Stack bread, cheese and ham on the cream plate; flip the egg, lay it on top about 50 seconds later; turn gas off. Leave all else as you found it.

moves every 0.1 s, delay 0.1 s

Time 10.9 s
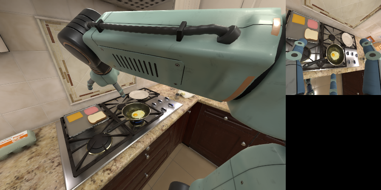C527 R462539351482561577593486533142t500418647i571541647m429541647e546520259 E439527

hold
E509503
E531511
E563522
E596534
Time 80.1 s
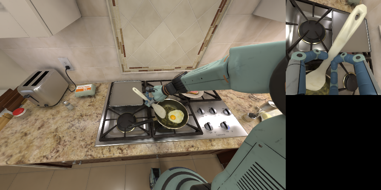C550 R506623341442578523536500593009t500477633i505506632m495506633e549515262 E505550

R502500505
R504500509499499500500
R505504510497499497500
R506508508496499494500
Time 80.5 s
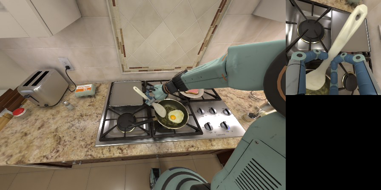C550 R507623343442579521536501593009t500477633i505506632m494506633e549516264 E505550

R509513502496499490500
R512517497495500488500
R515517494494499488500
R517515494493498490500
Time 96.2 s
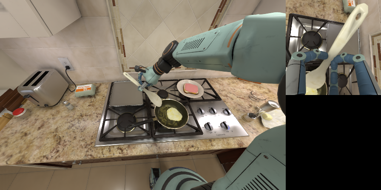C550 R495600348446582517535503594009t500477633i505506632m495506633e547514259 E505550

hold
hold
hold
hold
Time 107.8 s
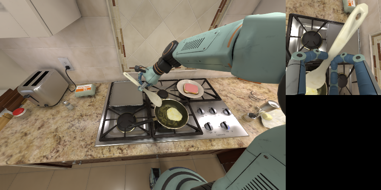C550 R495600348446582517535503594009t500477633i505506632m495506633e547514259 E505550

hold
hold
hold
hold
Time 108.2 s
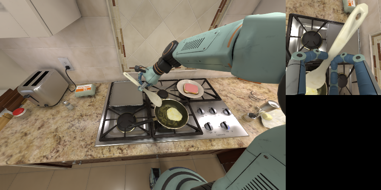C550 R495600348446582517535503594009t500477633i505506632m495506633e547514259 E505550

hold
hold
hold
hold
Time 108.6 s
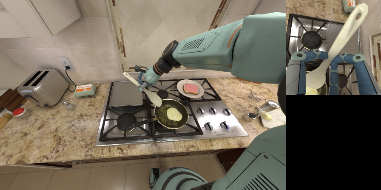C550 R495600348446582517535503594009t500477633i505506632m495506633e547514259 E505550

hold
hold
hold
hold
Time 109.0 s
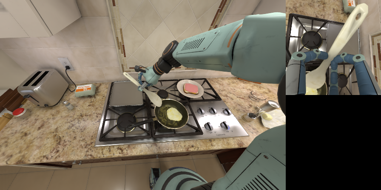C550 R495600348446582517535503594009t500477633i505506632m495506633e547514259 E505550

hold
hold
hold
hold
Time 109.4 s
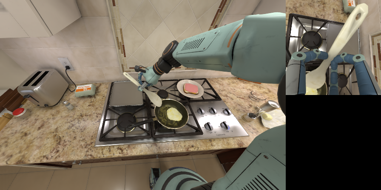C550 R495600348446582517535503594009t500477633i505506632m495506633e547514259 E505550

hold
hold
hold
hold
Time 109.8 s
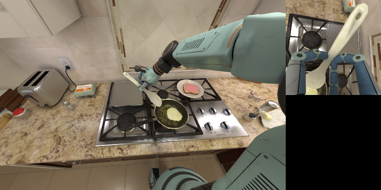C550 R495600348446582517535503594009t500477633i505506632m495506633e547514259 E505550

hold
hold
hold
hold
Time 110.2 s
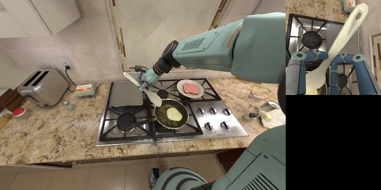C550 R495600348446582517535503594009t500477633i505506632m495506633e547514259 E505550

hold
hold
hold
hold
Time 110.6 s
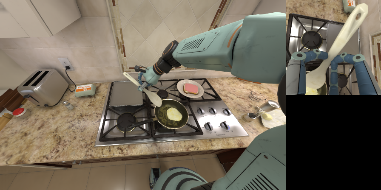C550 R495600348446582517535503594009t500477633i505506632m495506633e547514259 E505550

hold
hold
hold
hold
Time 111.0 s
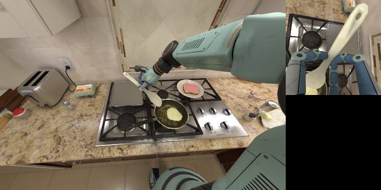C550 R495600348446582517535503594009t500477633i505506632m495506633e547514259 E505550

hold
hold
hold
hold
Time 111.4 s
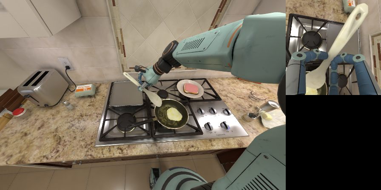C550 R495600348446582517535503594009t500477633i505506632m495506633e547514259 E505550

hold
hold
hold
hold
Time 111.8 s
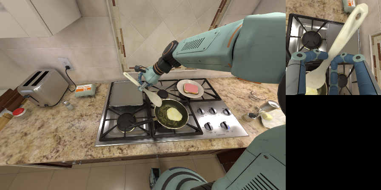C550 R495600348446582517535503594009t500477633i505506632m495506633e547514259 E505550

hold
hold
hold
hold
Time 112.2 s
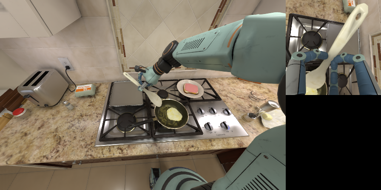C550 R495600348446582517535503594009t500477633i505506632m495506633e547514259 E505550

hold
hold
hold
hold
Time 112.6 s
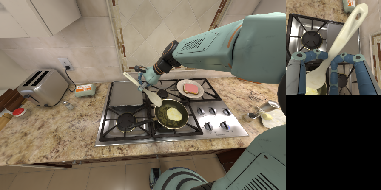C550 R495600348446582517535503594009t500477633i505506632m495506633e547514259 E505550

hold
hold
hold
hold
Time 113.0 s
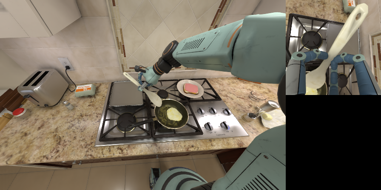C550 R495600348446582517535503594009t500477633i505506632m495506633e547514259 E505550

hold
hold
hold
hold
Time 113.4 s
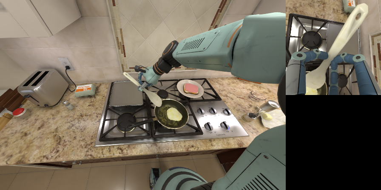C550 R495600348446582517535503594009t500477633i505506632m495506633e547514259 E505550

hold
hold
hold
hold
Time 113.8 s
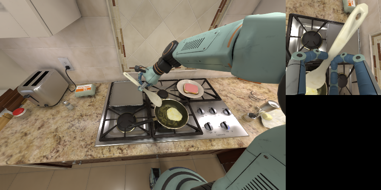C550 R495600348446582517535503594009t500477633i505506632m495506633e547514259 E505550

hold
hold
hold
hold
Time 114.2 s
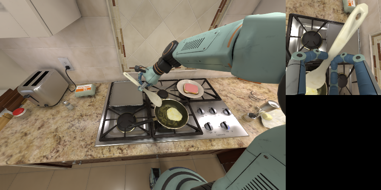C550 R495600348446582517535503594009t500477633i505506632m495506633e547514259 E505550

hold
hold
hold
hold
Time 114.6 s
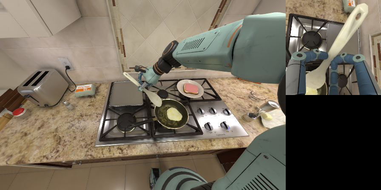C550 R495600348446582517535503594009t500477633i505506632m495506633e547514259 E505550

hold
hold
hold
hold
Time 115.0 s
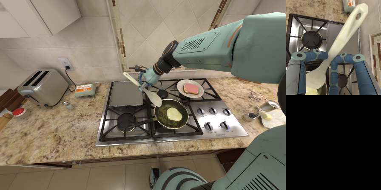C550 R495600348446582517535503594009t500477633i505506632m495506633e547514259 E505550

hold
hold
hold
hold
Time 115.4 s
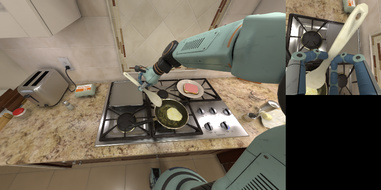C550 R495600348446582517535503594009t500477633i505506632m495506633e547514259 E505550

hold
hold
hold
hold
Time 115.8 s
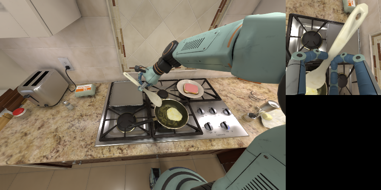C550 R495600348446582517535503594009t500477633i505506632m495506633e547514259 E505550

hold
hold
hold
hold
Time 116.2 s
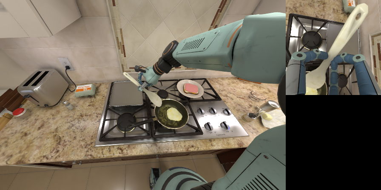C550 R495600348446582517535503594009t500477633i505506632m495506633e547514259 E505550

hold
hold
hold
hold
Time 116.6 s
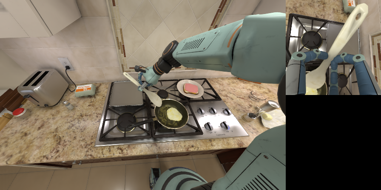C550 R495600348446582517535503594009t500477633i505506632m495506633e547514259 E505550

hold
hold
hold
hold
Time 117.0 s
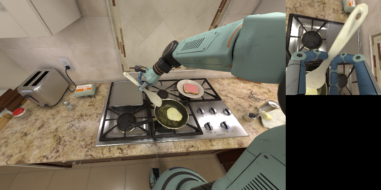C550 R495600348446582517535503594009t500477633i505506632m495506633e547514259 E505550

hold
hold
hold
hold
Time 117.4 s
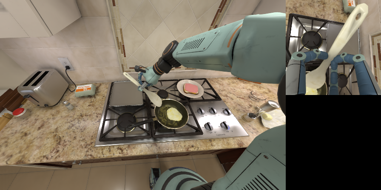C550 R495600348446582517535503594009t500477633i505506632m495506633e547514259 E505550

hold
hold
hold
hold
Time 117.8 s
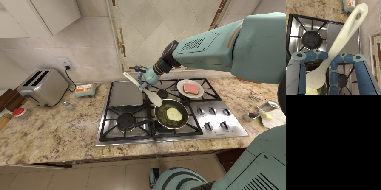C550 R495600348446582517535503594009t500477633i505506632m495506633e547514259 E505550

hold
hold
hold
hold
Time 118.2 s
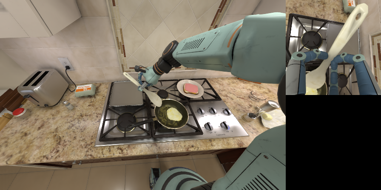C550 R495600348446582517535503594009t500477633i505506632m495506633e547514259 E505550

hold
hold
hold
hold
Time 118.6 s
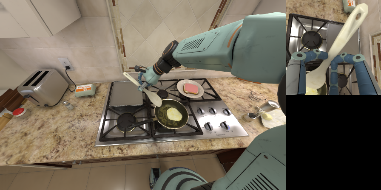C550 R495600348446582517535503594009t500477633i505506632m495506633e547514259 E505550

hold
hold
hold
hold
